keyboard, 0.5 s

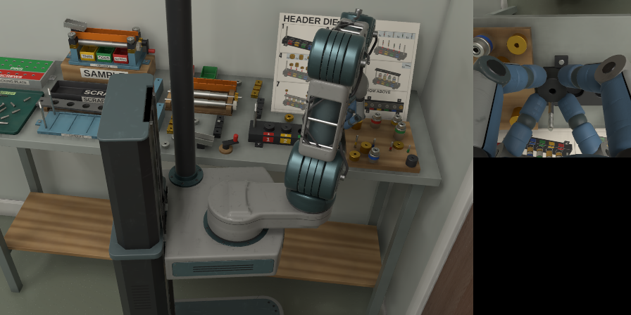R 306 831 1132, 1 100 0, -62 0 78, 25, tips 0 -21 157, 22 0 157, 0 23 157, -22 0 157. Base. Camera 963, 2 65 76, 100 -3 0

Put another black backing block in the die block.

> a72 f39 w67 x15
